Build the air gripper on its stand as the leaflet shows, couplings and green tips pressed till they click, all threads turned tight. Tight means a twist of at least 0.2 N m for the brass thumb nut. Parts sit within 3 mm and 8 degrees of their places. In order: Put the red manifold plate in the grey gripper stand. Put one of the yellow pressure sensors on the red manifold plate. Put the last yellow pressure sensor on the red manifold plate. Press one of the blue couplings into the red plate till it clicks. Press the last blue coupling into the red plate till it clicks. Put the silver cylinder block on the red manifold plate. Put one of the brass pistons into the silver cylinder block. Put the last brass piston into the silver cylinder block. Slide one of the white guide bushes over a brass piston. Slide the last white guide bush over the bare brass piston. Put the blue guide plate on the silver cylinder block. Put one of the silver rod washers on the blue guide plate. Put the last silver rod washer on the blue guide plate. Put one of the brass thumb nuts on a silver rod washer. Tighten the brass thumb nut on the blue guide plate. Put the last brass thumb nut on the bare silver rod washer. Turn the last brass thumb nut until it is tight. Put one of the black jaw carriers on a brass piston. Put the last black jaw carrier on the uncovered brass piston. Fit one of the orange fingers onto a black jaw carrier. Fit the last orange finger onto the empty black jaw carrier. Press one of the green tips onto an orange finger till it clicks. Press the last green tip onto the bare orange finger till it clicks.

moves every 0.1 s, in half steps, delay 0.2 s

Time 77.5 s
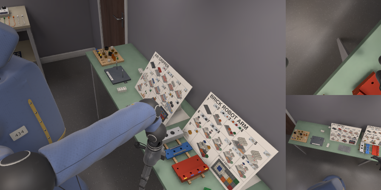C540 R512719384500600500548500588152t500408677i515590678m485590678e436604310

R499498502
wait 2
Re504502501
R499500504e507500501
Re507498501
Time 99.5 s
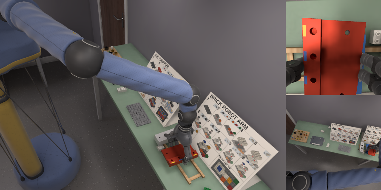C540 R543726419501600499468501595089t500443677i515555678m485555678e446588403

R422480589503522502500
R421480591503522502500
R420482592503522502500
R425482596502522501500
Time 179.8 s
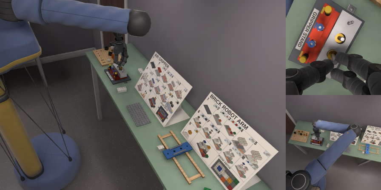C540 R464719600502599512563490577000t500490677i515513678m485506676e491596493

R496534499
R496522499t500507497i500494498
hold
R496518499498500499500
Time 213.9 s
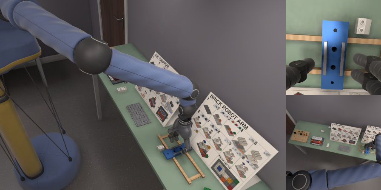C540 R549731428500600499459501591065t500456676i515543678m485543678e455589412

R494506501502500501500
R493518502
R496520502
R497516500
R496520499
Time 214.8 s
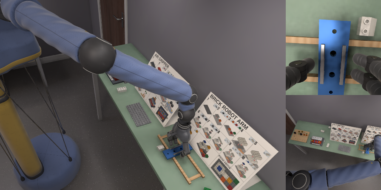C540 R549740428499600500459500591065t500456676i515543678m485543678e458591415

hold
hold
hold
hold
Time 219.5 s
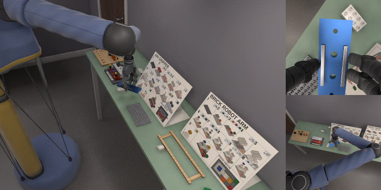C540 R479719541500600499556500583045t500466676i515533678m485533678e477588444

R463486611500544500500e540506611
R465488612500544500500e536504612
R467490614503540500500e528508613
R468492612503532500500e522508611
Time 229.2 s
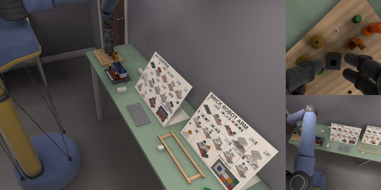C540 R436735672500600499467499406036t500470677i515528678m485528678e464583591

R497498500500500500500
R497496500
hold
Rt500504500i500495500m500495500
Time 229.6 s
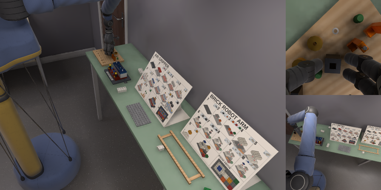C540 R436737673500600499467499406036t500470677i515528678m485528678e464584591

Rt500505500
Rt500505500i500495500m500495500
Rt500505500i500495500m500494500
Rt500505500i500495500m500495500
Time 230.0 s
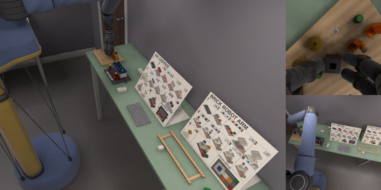C540 R436737673500600499467499406026t500475677i515523678m485523678e464584591

Rt500501500i500499500m500499500
Rt500506498i500495498m500496498
Rt500512495i500491496m500491496
R497496500t500515494i500488496m500488496
R496484499i500489496m500489496
R491472495t500515494m500488496
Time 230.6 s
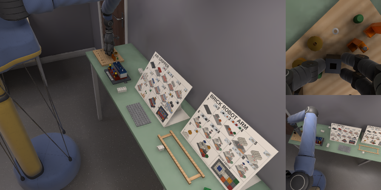C540 R436737673500600499467499406023t500476676i515522678m485522678e464584591

R475476483t500514495i500488496
R459490471498502499500
R458502469
R463510473500502500500
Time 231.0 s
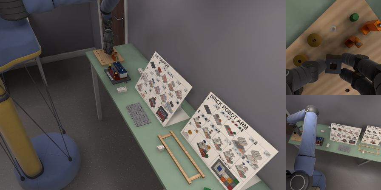C540 R433733670500600499467499406023t500477676i515522678m485522678e465581589

R477508484
R491502495
hold
hold
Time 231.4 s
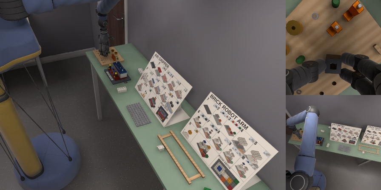C540 R427735666500600499466499406023t500477676i515522678m485522678e465583588

R497500500497500500500
R500504500
R500506500
R497504500
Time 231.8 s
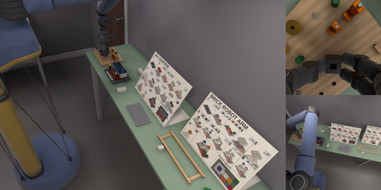C540 R427735666500600498466498406023t500477676i515522678m485522678e465584589

R497502500
R497502500
hold
hold
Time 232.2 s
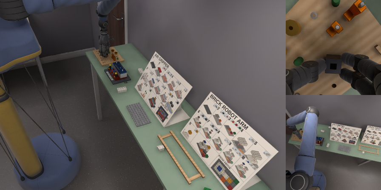C540 R427737666500600498466498406023t500477676i515522678m485522678e465585589

Rt500511496i500491497m500491497
Rt500504499i500497499m500497499
Rt500499500i500501500m500501500
Rt500498500i500502500m500502500
Rt500497500i500503500m500503500
Rt500497500i500503500m500503500
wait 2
R497494500i500501500m500501500
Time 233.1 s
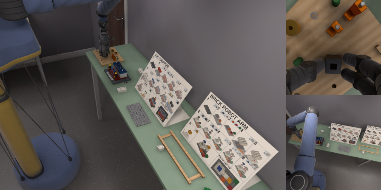C540 R427737666500600498466498406031t500472676i515526678m485526678e465585589

R497478500
R498460499e504474495
R497448498e505464494
R496448499t500499500e502468494
R496466502
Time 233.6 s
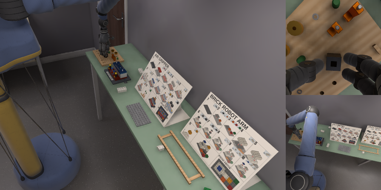C540 R427731665500600498466498406032t500472676i515527678m485527678e466579588

hold
hold
hold
hold
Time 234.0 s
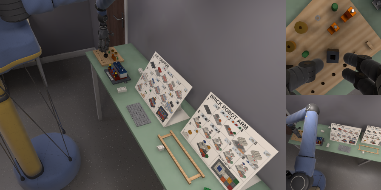C540 R427725666500600498466498406033t500471677i515527678m485527678e466576588

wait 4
Rt500497501i500503501m500503501
Rt500482505i500518504m500518504
Rt500463506i500535505m500535505
Rt500447501i500553501m500553501
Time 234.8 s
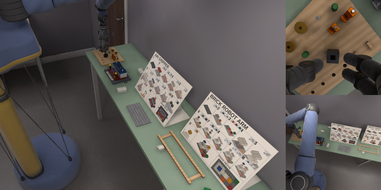C540 R427726666500600498466498406036t500470677i515528679m485528679e466576588

Rt500454496i500548496m500548496
Rm500532494
Rt500487496
Rt500495498
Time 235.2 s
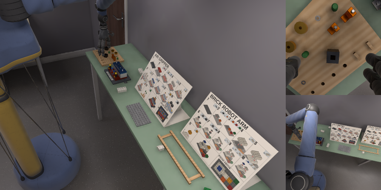C540 R427726666500600498466498406144t500416680i515582681m485582681e466576588

hold
R496496499t500507500i500493500m500492500
R496492499t500512500i500489500m500488500
R495492503500502500500i500489500m500488500
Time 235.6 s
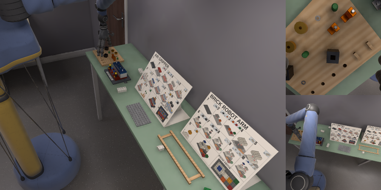C540 R427726666500600498466498406152t500408677i515590678m485590678e466576588

R495494506t500509499i500490499m500489499
R494496508500502500500t500507499i500490499m500489499
R490496510t500506500i500490500m500489500
R489498511500502500500t500506500i500489500m500488500
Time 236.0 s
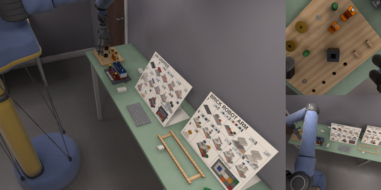C540 R426725666499600498465498406130t500422677i515575679m485574678e465576588

R490500513501504498500t500507500i500488500m500487500
R490500513t500508500i500489500m500488500
R489500514500502500500t500508500i500489500m500488500
R486502517500502500500t500508500i500488500m500488499
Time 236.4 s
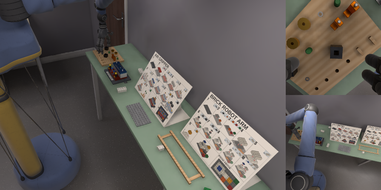C540 R425725669500600498463499407108t500430677i515562678m485560678e464577590

R485504519500504500500t500509500i500488499m500488495
R485504519t500509500i500488493m500488489
R485506519501502498500t500510500i500488487m500487484
R487506520501502498500t500509500i500488484m500489487
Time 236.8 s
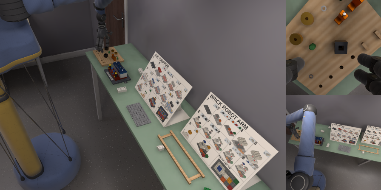C540 R422726673499600498461498408084t500440677i515548678m485545675e461579594

R484506520500504500500t500510496i500489488m500489492
R484508520t500512490i500490494m500490498
R486508522501502498500t500512485i500490498m500488499
R486508522501502498500t500512485i500487499m500488500
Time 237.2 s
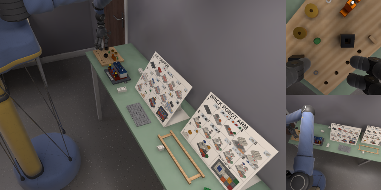C540 R419728677499600498459498409057t500452675i515533661m485530660e458582597

R484508520500504500500t500510491i500487500m500489500
R484508520500504500500t500508496i500494500m500495500
R484510520t500506499i500495500m500496500
R485510519501502498500t500505500i500497500e481514524
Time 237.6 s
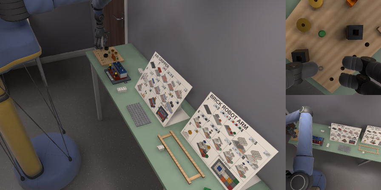C540 R417730682499600498457498410029t500467659i515519660m485517660e455585601

R485508519501504498500t500507500m500499500e481512521
R488506519t500507500e483510515
R488508516500502500500t500507500
R489508511500502500500t500506500
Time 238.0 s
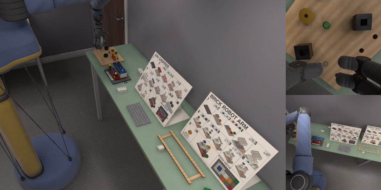C540 R414733686500600499455499411019t500474659i515516660m485515660e451586605

R490508513501504498500t500506500
R491508511t500501499i500499499m500499499
R491506508500502500500t500503497i500497498m500497498
R492506507500502500500t500501500i500500499m500500499
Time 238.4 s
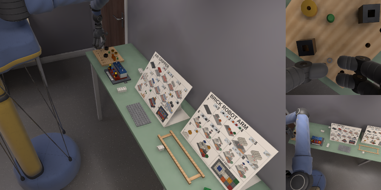C540 R413735689500600499453499412011t500482659i515515660m485515660e449589608

R492506507i500501501m500501501
R493504505501502498500
R498502503i500501501m500501501
R497502500
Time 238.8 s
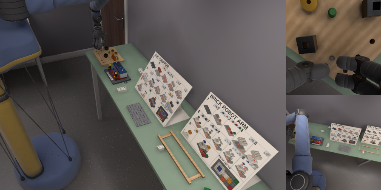C540 R411737691500600499452499412009t500483659i515515660m485515660e447591609

R497500500
hold
hold
R497506500502500501500
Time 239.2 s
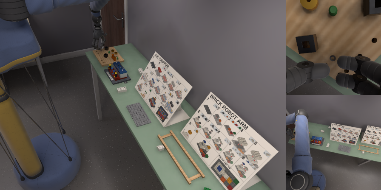C540 R411738691501600499451499413010t500483659i515515660m485515660e447591609

R499512502
R499514502
R497512500
R496516499
R497520500
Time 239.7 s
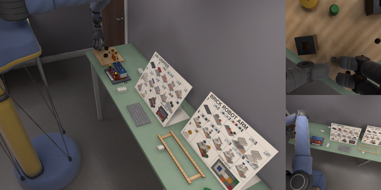C540 R411741692500600500451500413010t500483659i515515660m485515660e447594609

R497514500
hold
hold
Rt500504500i500496500m500496500
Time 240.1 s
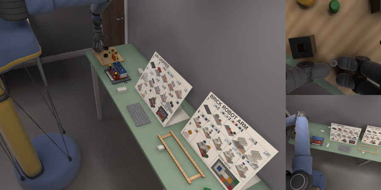C540 R411744692500600500451500413009t500483659i515515660m485515660e447596609

Rt500505500i500495500m500495500
hold
Rt500501500i500499500m500495500
Rm500500499
Rt500502498i500498498m500499499
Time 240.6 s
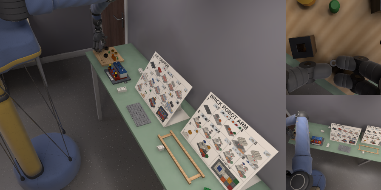C540 R411744692500600500451500413003t500486659i515513660m485510660e447596609

Ri500497498
R498496499i500497499
R498490499t500503499
R497482500m500499500
R496478499
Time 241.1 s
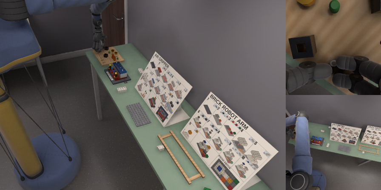C540 R412744692500600500451500413002t500486658i515513660m485509659e447595609

R497484500
Ri500495498
hold
hold
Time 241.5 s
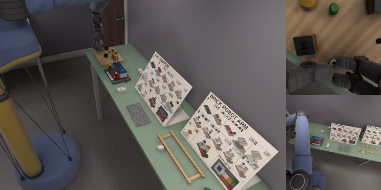C540 R411740692500600500451500413001t500487658i515513661m485508659e447593609

R504482488499504502500
R513466474499510502500
R528456448500522500500
R541456425500534500500e564478431
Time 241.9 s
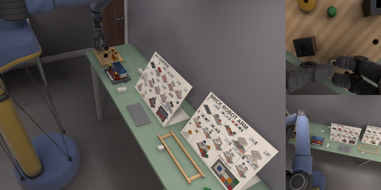C540 R413737689499600499448499414001t500487659i515513661m485508659e451591606

R552456411499540502500e571476416
R556458406499540502500e570480410
R558460403499540502500e569482402
R557464402497542500500
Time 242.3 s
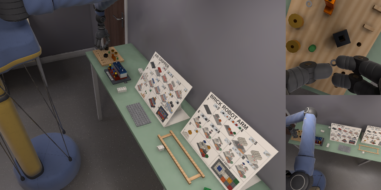C540 R424728671499600500426500432001t500487659i515513661m485508659e466585587

R557468402496542502500
R555472404498540503500
R558474400499540502500
R558478400497542500500e540488394
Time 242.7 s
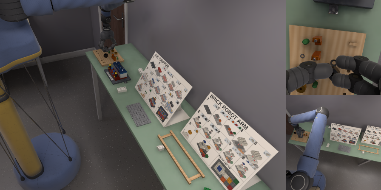C540 R437721649498600500409498459001t500487659i515513661m485508659e480583563

R557484402496542502500e533486399
R552494411496538502500
R540510432497532500500
R522522456497520500500
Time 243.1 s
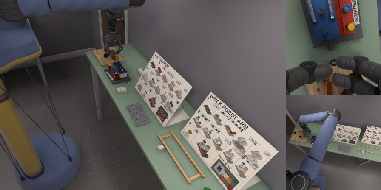C540 R450718628497600500401497489001t500487659i515513661m485508659e488580540

R509512482498510499500
hold
hold
hold
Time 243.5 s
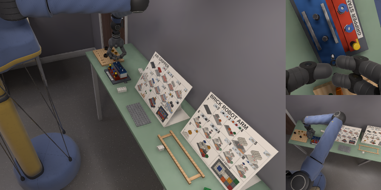C540 R454721622497600500400497499001t500487659i515513661m485508659e489583534

R498506499499500502500
R500516500499500504500
R500518500
R497512500
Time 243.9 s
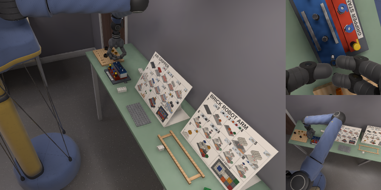C540 R454723622495600499400495499001t500487659i515513661m485508659e489584534

R496508502t500502499i500494497
R497506500
hold
hold
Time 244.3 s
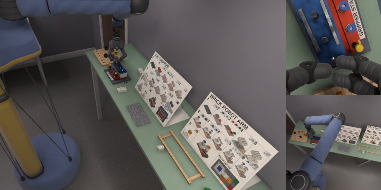C540 R454726622495600499400495499002t500487659i515513661m485508659e489586534

hold
Rt500501499i500498498
Rt500501500i500500501
Rt500498500i500502500m500502500
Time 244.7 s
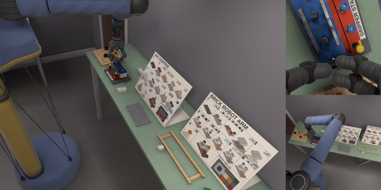C540 R454726622495600499400495499002t500486659i515512661m485508659e489586534

Rt500497500i500503500m500503500
Rt500495500i500505500m500506500
Rt500493500i500507500m500510501
Rm500509501
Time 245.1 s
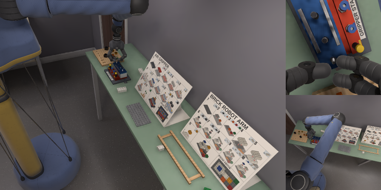C540 R454726622495600499400495499007t500484659i515515661m485511659e489586534

hold
Ri500502499
hold
Rm500501500
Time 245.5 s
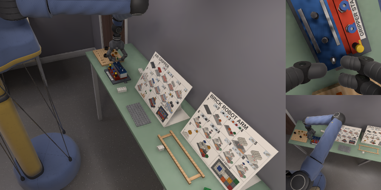C540 R454726622495600499400495499020t500478659i515521660m485520660e489586534

hold
R496488499
R496468499
R497464500
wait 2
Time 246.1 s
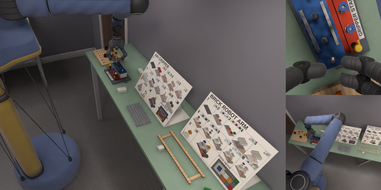C540 R454722622495600499400495499020t500478659i515521660m485521660e489584533

hold
hold
R495490506500488500500t500506500i500495500m500495500
R494486513500474500500
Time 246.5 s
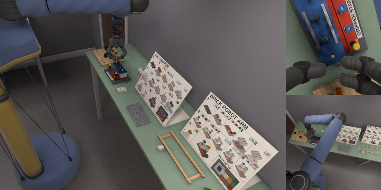C540 R454721622495600499400495499020t500478659i515521660m485521660e489584533

R495488526503452500500m500495500e495478529
R494494536504432498500t500500499i500499500m500499500
R493498548504420498500t500502498i500498499m500498499
R494504553503414500500t500499499i500499500m500499500
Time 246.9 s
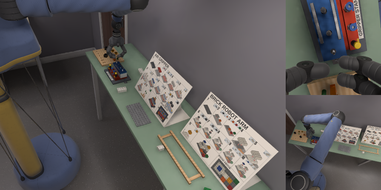C540 R453719626495600499404495471010t500484659i515516660m485516660e488579540

R494506559504410498500t500501499i500498499m500498499e477480571
R493510561504412498500t500499501i500501500m500501500
R492512562504410498500t500500501i500500501m500500501
R493514561504410498500i500500501m500500501
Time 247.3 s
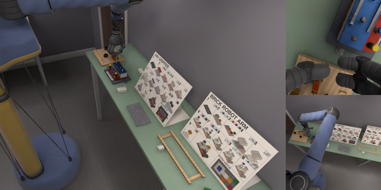C540 R453721638496600499442497419009t500484658i515515659m485515660e483575555

R491516559504412498500e467490571
R491518559504412498500e463488576
R493518558501412498500
R494520559501412498500
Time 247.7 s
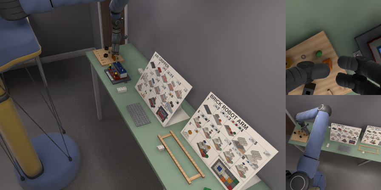C540 R452726651498600499507499400009t500483659i515515660m485515660e476573571

R492530552504412498500
R494526549504412498500
R496524535501416498500e471520543
R495522526501422498500e483530525
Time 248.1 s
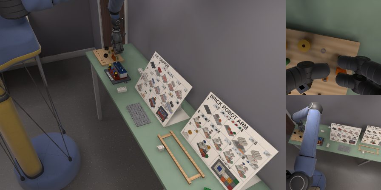C540 R451731664499600499568500427009t500483659i515515660m485515660e466571587

R498522516501442498500e494540511
R498516509501462498500e502538501
R498508503501480498500e504526498
hold
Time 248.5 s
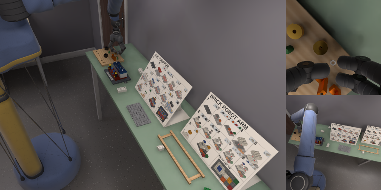C540 R451737669500600499595500470009t500483659i515515660m485515660e465577589

hold
hold
R496506499
R496514499502500501500
